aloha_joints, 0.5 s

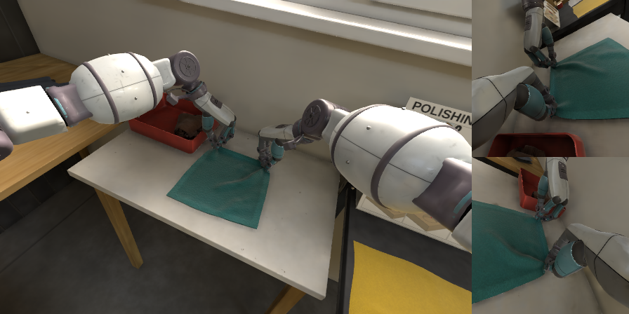R joints 90 31 -88 66 94 -40 -29, 860 -91 36, 0 0 -100, 56 83 0, 0, tips 24 51 152, 28 64 154, 6 65 153. L joints 70 18 -39 59 68 -70 -53, 861 85 37, 0 0 -100, -34 94 0, 0, tips 20 -49 153, 31 -58 153, 6 -62 155. Torso joints 494. Base. Camera 335 -158 514, 70 23 -68, 40 -91 11
[1.220, 0.310, -0.677, 1.026, 1.187, -1.230, -0.933, 0.00, 0.020, -0.049, 0.153, 0.031, -0.058, 0.153, 0.006, -0.062, 0.155, 1.565, 0.537, -1.537, 1.157, 1.642, -0.706, -0.510, 0.00, 0.024, 0.051, 0.152, 0.028, 0.064, 0.154, 0.006, 0.065, 0.153, 0.494, 0.000, 0.000, 0.000]

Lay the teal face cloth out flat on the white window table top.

[1.219, 0.311, -0.677, 1.027, 1.186, -1.231, -0.932, 0.29, 0.022, -0.030, 0.153, 0.030, -0.085, 0.155, 0.006, -0.086, 0.154, 1.566, 0.538, -1.538, 1.158, 1.640, -0.706, -0.507, 0.30, 0.021, 0.030, 0.153, 0.029, 0.087, 0.154, 0.006, 0.086, 0.154, 0.494, 0.000, 0.000, 0.000]
